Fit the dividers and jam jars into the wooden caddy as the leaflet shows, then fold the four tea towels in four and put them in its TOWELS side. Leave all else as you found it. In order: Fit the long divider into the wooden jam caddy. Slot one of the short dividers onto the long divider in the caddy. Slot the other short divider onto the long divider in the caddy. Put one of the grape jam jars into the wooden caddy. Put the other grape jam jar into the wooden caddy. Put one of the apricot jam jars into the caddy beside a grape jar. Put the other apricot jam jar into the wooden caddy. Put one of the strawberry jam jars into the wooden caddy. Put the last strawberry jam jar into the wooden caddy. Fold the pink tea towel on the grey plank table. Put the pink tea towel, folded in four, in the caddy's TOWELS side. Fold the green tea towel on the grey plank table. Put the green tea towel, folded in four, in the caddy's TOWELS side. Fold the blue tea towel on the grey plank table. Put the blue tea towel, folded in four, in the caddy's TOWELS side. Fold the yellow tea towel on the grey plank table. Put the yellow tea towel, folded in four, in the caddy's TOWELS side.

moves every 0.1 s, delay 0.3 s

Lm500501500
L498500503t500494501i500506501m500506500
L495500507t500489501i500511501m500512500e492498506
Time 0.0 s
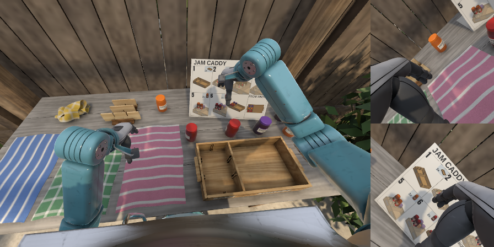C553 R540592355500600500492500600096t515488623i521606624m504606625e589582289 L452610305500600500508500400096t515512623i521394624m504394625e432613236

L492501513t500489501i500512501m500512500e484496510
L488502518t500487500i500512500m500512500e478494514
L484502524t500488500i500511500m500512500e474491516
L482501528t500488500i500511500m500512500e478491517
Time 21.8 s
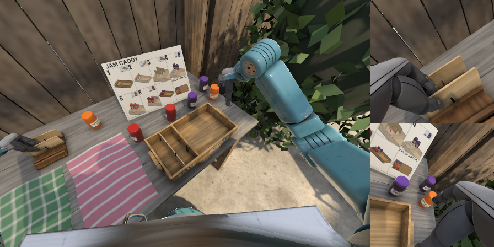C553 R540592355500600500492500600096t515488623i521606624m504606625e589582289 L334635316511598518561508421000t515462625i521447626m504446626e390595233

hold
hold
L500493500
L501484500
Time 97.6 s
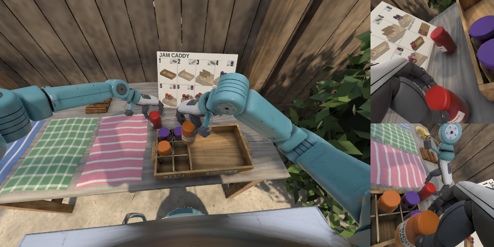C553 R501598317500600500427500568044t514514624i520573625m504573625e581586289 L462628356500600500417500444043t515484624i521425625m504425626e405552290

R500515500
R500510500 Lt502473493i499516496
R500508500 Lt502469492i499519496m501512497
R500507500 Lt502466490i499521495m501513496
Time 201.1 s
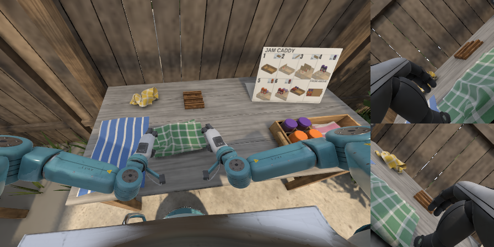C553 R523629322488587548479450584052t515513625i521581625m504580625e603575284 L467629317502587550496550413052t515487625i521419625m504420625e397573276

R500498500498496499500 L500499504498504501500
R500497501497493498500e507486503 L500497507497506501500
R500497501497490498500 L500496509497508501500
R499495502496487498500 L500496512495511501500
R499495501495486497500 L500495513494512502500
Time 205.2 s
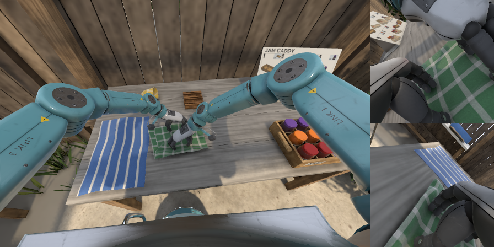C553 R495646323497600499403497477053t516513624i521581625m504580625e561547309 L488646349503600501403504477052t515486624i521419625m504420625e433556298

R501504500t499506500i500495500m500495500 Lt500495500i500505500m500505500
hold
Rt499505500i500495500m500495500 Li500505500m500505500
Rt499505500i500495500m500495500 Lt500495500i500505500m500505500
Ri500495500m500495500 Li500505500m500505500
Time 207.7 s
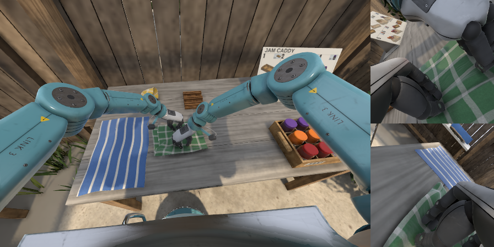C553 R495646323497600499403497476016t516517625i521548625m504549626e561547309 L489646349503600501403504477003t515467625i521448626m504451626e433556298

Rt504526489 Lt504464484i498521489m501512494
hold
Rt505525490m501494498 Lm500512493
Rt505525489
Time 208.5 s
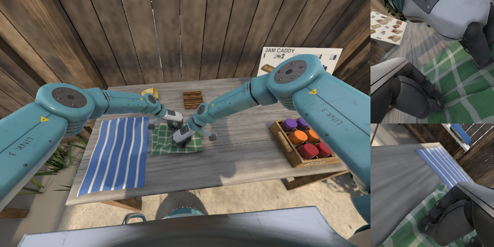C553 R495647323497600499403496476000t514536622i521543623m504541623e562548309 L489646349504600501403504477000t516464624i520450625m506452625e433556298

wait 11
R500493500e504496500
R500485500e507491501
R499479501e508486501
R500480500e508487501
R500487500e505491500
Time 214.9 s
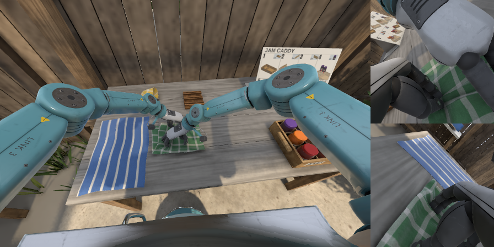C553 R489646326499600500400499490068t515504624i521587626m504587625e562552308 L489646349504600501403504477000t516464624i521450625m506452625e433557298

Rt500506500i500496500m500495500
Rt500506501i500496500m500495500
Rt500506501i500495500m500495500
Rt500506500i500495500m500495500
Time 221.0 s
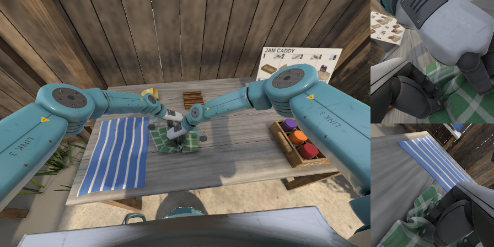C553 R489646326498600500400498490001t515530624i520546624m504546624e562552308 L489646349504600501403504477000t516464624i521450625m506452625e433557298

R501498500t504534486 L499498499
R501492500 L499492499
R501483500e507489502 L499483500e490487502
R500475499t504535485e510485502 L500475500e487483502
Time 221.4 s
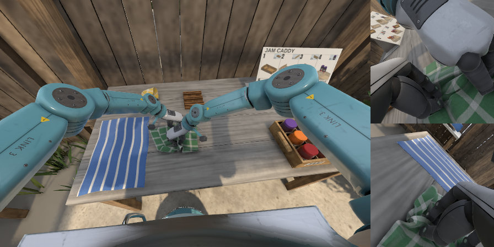C553 R489646326498600500400498490000t515530624i521545624m504546625e562552308 L489646349504600501403504477000t516464624i521450625m506452625e433557298

R500469498e510479502 L501469499e486478501
R500466497e508473501 L501466497500501500500e486476501
R501465496 L500465495500502501500e486476500
R501465494 L500465494499503501500e486478498
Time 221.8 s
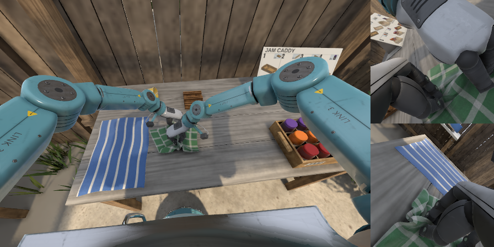C553 R489640326498600500400498490000t515530624i521545624m504546625e564548308 L488640348503600501403504477000t516464624i521450625m506452625e430551298

R501465494 L500465494499503501500e488478498
R502465493 L501465493500503500500
R503466492 L502466492500503500500
R504467490 L503467491499502501500
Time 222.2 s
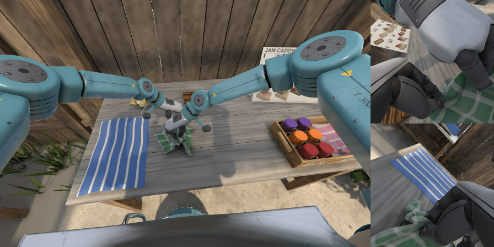C553 R489626324498600500400498490000t515531624i521545624m504546625e567536309 L489626347503600501402503479000t516464624i521450625m506452625e424541298

R507469487 L506469487499502501500
R510470484 L510470484500502500500
R512472482 L512472482500502500500
R512473481500499500500 L512473482500502500500
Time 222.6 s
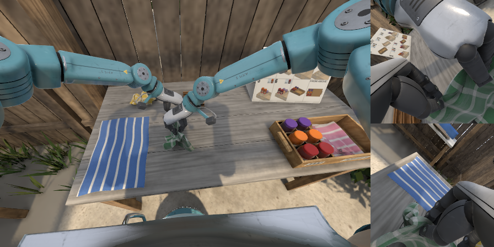C553 R490611321498600500400498491000t515531624i521545624m504546625e570523307 L489611344502600501402502483000t516464624i521450625m506452625e421530297

R513473481 L512473481499502500500
R513474481 L512473481499502500500
R512477483499499500500 L512476483500502500500
R510480486 L510481486500502500500
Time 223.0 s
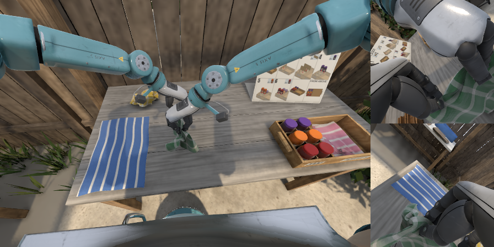C553 R495599314498600500401498490000t515531624i521546624m504547625e576511302 L494599337502600501401502485000t516464624i521450625m506452625e420519294

R507485490 L507486490
R504491493 L504490493
R502496496 L502495497
L501499499
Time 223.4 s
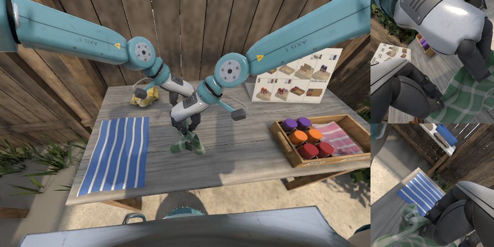C553 R500589307498600500401498489000t515531624i521546624m504547625e582502296 L498589330502600501401502488000t516464624i521450625m506452625e421510292

hold
hold
hold
hold
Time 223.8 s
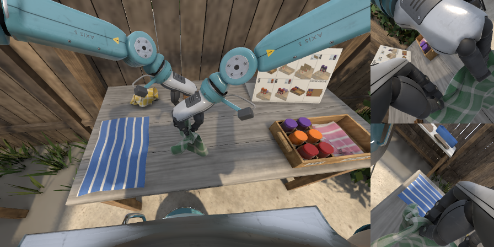C553 R501587304498600500401498489000t515531624i521546624m504547625e583500294 L500587328502600500401502488000t516464624i521450625m506452625e422508291

hold
hold
hold
hold
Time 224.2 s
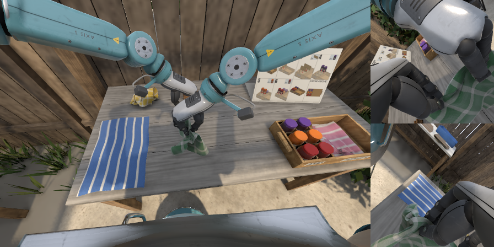C553 R501587304498600499401498489000t515531624i521546624m504547625e583500294 L500587328502600500401502488000t516464624i521450625m506452625e422508291

hold
hold
hold
Rt503528489i498487493m500495496
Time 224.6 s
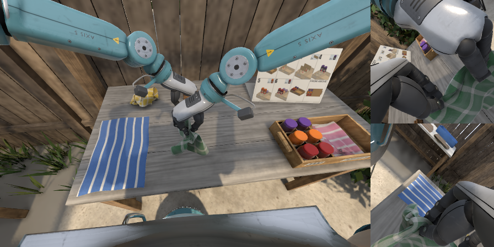C553 R501587305498600499401498489000t515531624i521546624m504547625e583500294 L500587328502600500401502488000t516464624i521450625m506452625e422508291

Rt501508497i500508501m500512501
Rt500488500i501528502m500530502
Rt500482501i500532502m501526501
Rt500479502i500523500m501517499
Rt500489500i499512498m500510498
Ri500504499
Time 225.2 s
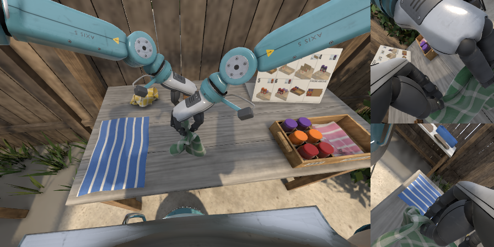C553 R501587305498600499401498489018t516529623i522561626m504565627e583500294 L500587328502600500401502488000t516464624i521450625m506452625e422508291

hold
hold
hold
hold
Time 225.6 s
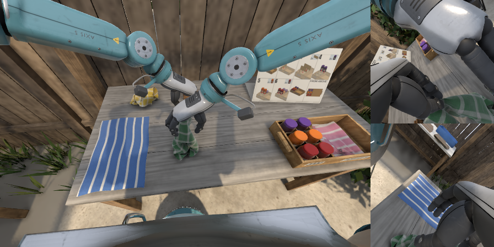C553 R501587305498600499401498489050t515514624i521579625m504579625e583500294 L500587328502600500401502488000t516464624i521450625m506452625e422508291

hold
R504496500 L499497501
R509493501 L498493503
R515491503500501500500 L497488505
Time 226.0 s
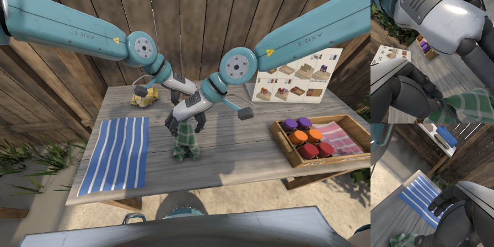C553 R501587305498600499401498489051t515514624i521580625m504580625e583500294 L500587328502600500401502488000t516464624i521450625m506452625e422508291

R521491504500502501500 L496485507
R527495507501505502500 L495482508
R532501510500508503500 L495479507500500499500
R535505511500509504500e538517484 L495478506500500498500
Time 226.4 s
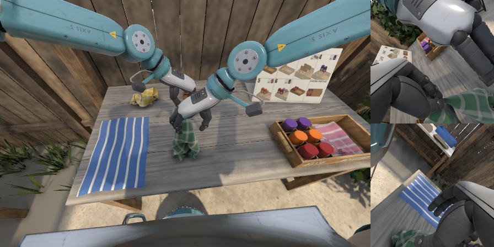C553 R505584305498600500401498490051t515514624i521580625m504580625e587500292 L499583329502600500401502488000t516464624i521450625m506452625e421507290

R536507512500509504500e541524483 L496477505500500496500
R536508512500509504500e540529481 L497476502501500496500
R536507512500510503500e538531478 L497476501501500495500
R536507512500510503500e535534476 L498476500500501495500
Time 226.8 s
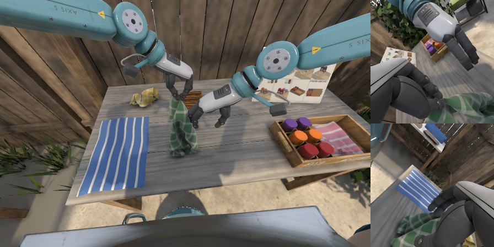C553 R519584309492600501400492501051t515514624i521580625m504580625e601504286 L497575332504600500401504488000t516464624i521450625m506452625e419505289

R535507512501510504500e531534474 L497476500500500494500
R531507511501509503500e526531475 L498479500501500495500
R526506509500507502500e519524479 L498482499501500496500
R519504507500505502500e512517485 L499487499500500497500
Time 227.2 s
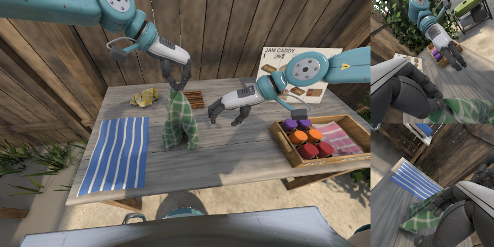C553 R533587314487599502402487515051t515514624i521580625m504580625e618517277 L496565332511599501401511489000t516464624i521450625m506452625e415504286

R513503505500503502500e508510489 L499492500
R507502502500502501500e504505494 L499496501500500499500
Re501501498 L500499500
hold
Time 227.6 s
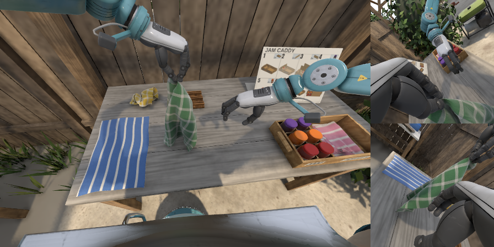C553 R543589318483598504404483524051t515514624i521580625m504580625e626527268 L495558332517599502402517489000t516464624i521450625m506452625e411503284

L500500500
hold
hold
hold
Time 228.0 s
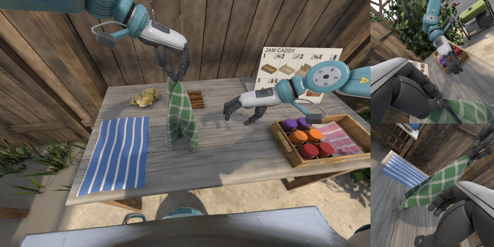C553 R544590318483598504405482525051t515514624i521580625m504580625e627529266 L495557332517598502402517489000t516464624i521450625m506452625e411503284

hold
hold
hold
hold
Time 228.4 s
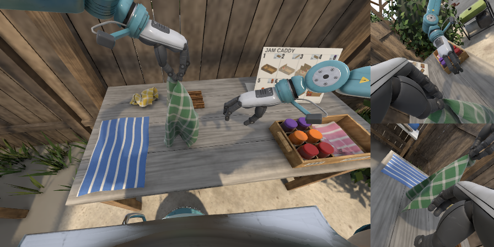C553 R544590318483598504405482525051t515514624i521580625m504580625e627529266 L495557332517598502402517489000t516464624i521450625m506452625e411503284

hold
hold
hold
hold
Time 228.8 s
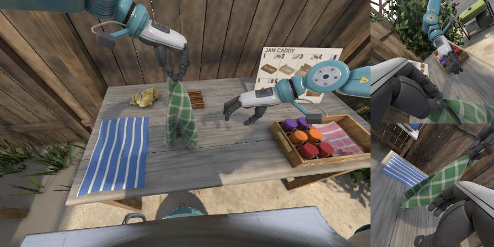C553 R544590318483598504405482525051t515514624i521580625m504580625e627529266 L495557332517598502402517489000t516464624i521450625m506452625e411503284

hold
hold
hold
hold
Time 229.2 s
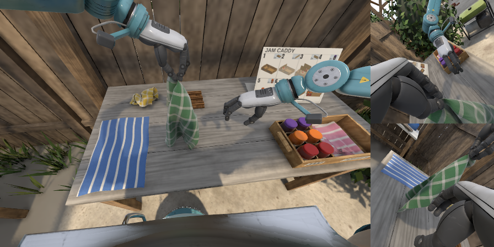C553 R544590318483598504405482525051t515514624i521580625m504580625e627529266 L495557332517598502402517489000t516464624i521450625m506452625e411503284

hold
hold
hold
hold
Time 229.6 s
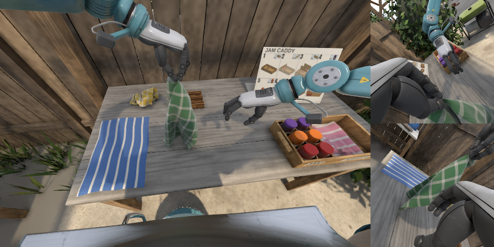C553 R544590318483598504405482525051t515514624i521580625m504580625e627529266 L495557332517598502402517489000t516464624i521450625m506452625e411503284

hold
hold
hold
hold
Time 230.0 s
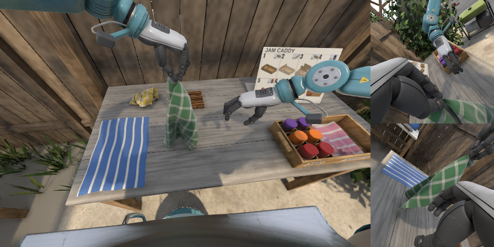C553 R544590318483598504405482525051t515514624i521580625m504580625e627529266 L495557332517598502402517489000t516464624i521450625m506452625e411503284

hold
hold
hold
hold
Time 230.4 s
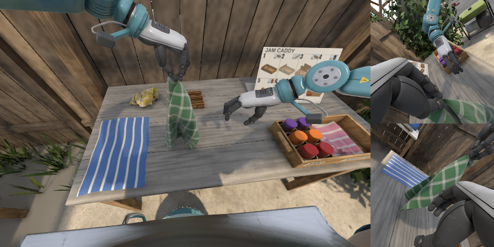C553 R544590318483598504405482525051t515514624i521580625m504580625e627529266 L495557332517598502402517489000t516464624i521450625m506452625e411503284

hold
hold
hold
hold
